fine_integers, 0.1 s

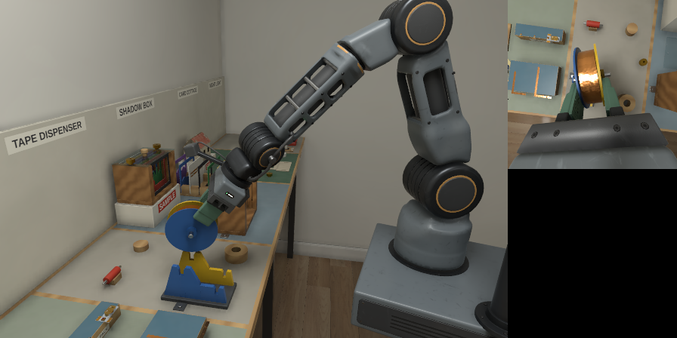R 493 214 1040, 59 23 -78, 50 -86 13, 32. Base. Camera 110 750 1361, 42 -85 -33, -90 -45 0
49294,21377,104044,-27925,-8267,-10295,3180,0,0,0

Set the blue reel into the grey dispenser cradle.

49890,23346,102687,-28703,-4818,-9511,2790,-3,0,3
